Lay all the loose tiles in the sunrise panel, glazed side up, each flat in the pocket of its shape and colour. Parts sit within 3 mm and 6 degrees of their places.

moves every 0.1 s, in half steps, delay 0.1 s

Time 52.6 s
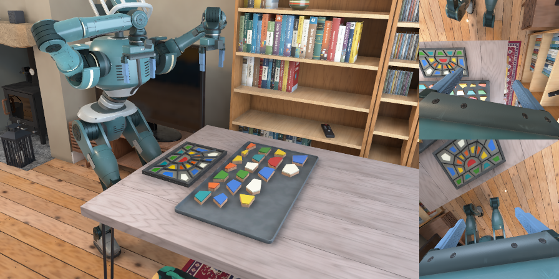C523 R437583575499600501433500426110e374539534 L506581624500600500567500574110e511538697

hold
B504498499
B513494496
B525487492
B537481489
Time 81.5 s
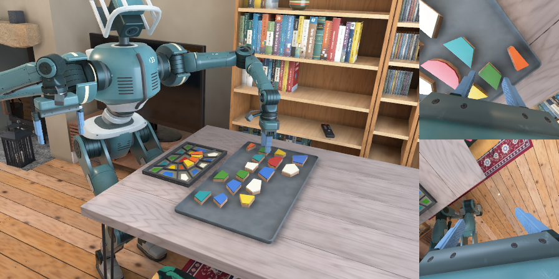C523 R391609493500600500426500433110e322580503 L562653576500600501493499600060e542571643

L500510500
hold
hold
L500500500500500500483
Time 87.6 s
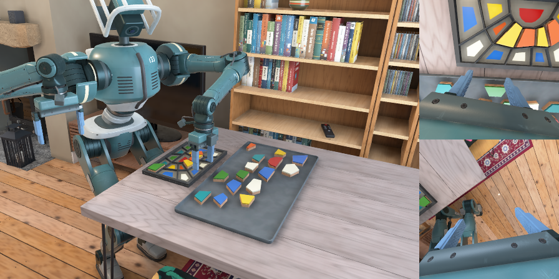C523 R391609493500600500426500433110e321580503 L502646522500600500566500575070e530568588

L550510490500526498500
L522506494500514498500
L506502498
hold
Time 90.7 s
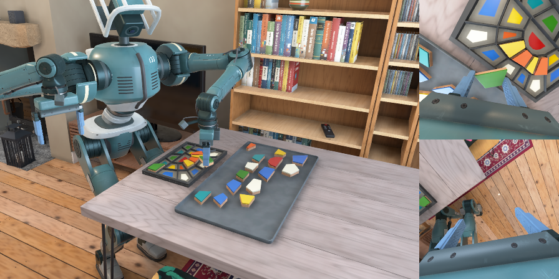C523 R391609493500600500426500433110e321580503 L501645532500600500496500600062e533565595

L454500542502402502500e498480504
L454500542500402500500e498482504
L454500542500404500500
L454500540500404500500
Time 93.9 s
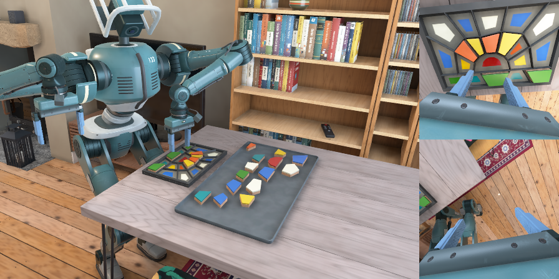C523 R391609493500600500426500433110e321580503 L477646559500600500432500427063e532558596

L630498497500408500500e534500598
L632500497500406500500
L630500495502406500500
L630500497502408500500
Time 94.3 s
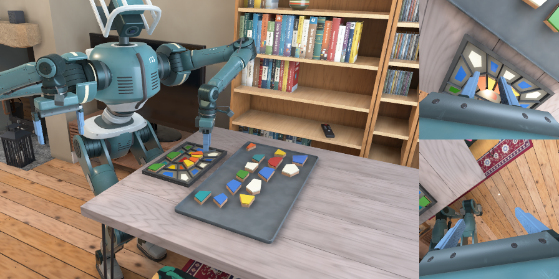C523 R391609493500600500426500433110e321580503 L505645559499600500494500400043e539558616

L630500497500408500500
L630500497500408498500e504506530
L630504495502408498500e502504514
L622508495500414498500e502510502
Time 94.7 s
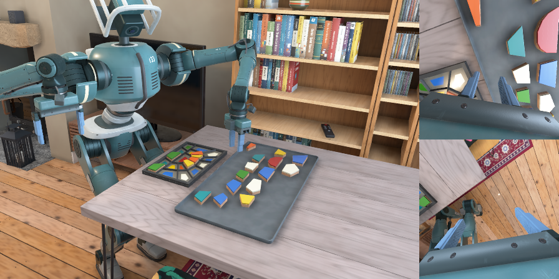C523 R391609493500600500426500433110e321580503 L534645558500600500560501420043e541561626

L592514498500434498500e502512496
L558512498500458498500
L528506498500482498500
L508502498500496500500
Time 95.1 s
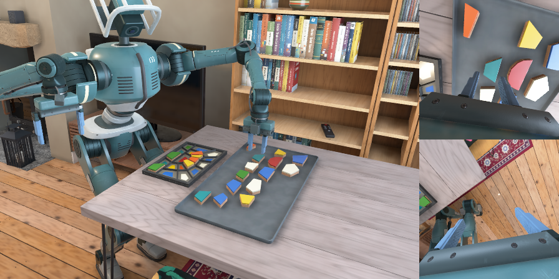C523 R391609493500600500426500433110e321580503 L551648558500600501588500453043e542563626

hold
hold
hold
hold
L500518500
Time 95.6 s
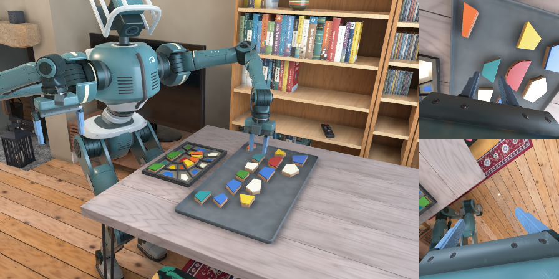C523 R391609493500600500426500433110e321580503 L552648558500600501588500453043e542563626

L500534500
L500534500e504526500
L500524500e504526504
L500516502
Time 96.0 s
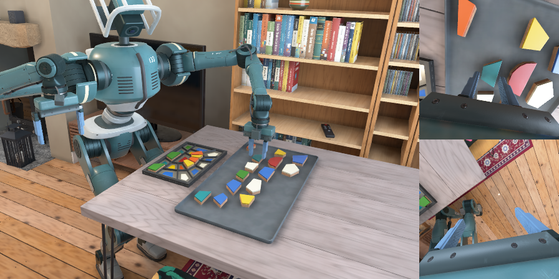C523 R391609493500600500426500433110e321580503 L551654558500600501588500453043e542566625

L500510500
hold
hold
L500500500500500500484
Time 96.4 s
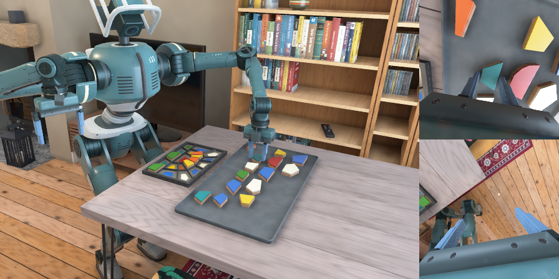C523 R391609493500600500426500433110e321580503 L551655558500600501588500453043e543569625

hold
hold
hold
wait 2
L500482500500500500490
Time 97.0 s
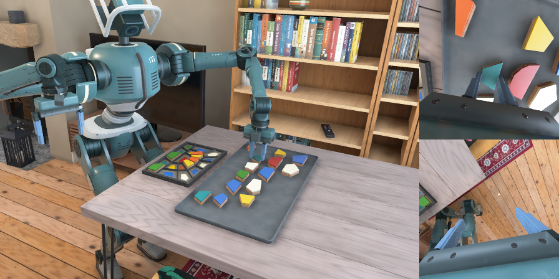C523 R391609493500600500426500433110e321580503 L551655558500600501588500453034e543569625

L498464500500502500500
L484458498500516498500
L464462496500534498500
L438474492500562500500
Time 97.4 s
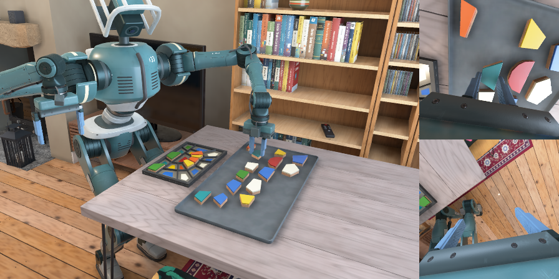C523 R391609493500600500426500433110e321580503 L550650558501600501586500448034e542566626

L418486492500584500500
L408496490500594500500
L406500488502596500500e496490472
L404502488502596500500e494488462
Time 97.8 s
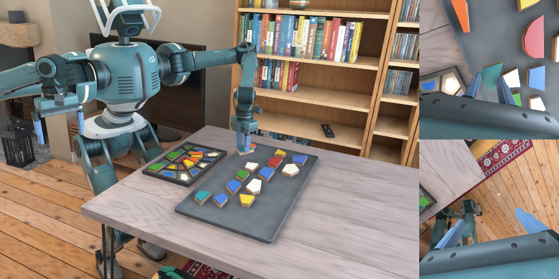C523 R391609493500600500426500433110e321580503 L534646556501600500545499411034e542564626

L406500488500596500500e494492462
L406500490500596500500e492496456
L406500490500596500500e490496452
L406500488500594500500e488496448
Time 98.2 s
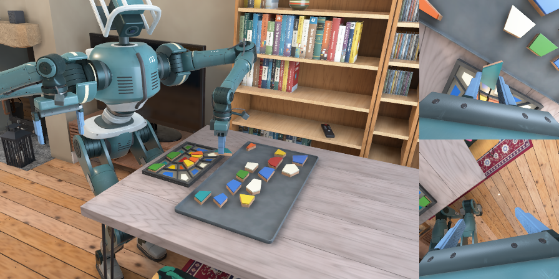C523 R391609493500600500426500433110e321580503 L514646553501600500474500403034e541562617

L406500488500594500500e484498442
L406500490502596500500e478498434
L406500490502596500500e474496432
L406500488500596500500
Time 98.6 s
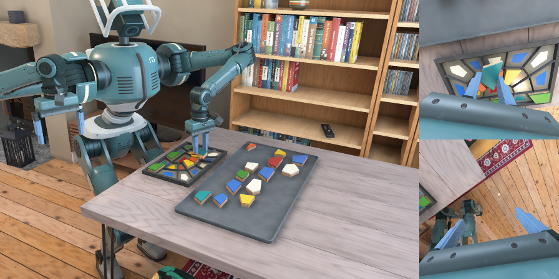C523 R391609493500600500426500433110e321580503 L493646551501600500417501444034e537561604

L406502488500594500500
L408504490502594500500
L412508490502590502500
L434512492500568502500
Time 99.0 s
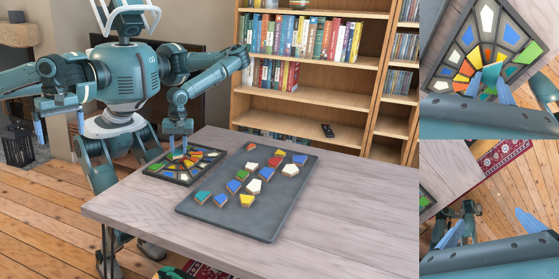C523 R391609493500600500426500433110e321580503 L473646548502600500401502513034e529562588

L458512496500542500500e474504466
L480506498500520500500
hold
hold
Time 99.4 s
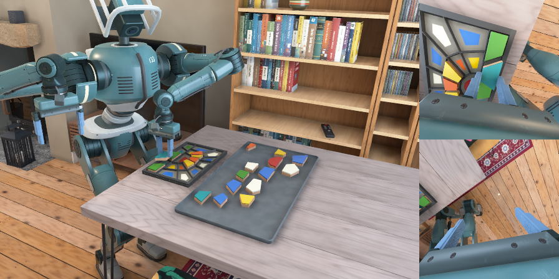C523 R391609493500600500426500433110e321580503 L462648547501600500412501547034e523564580

hold
L500512500
L502522500
L502524500500500502500
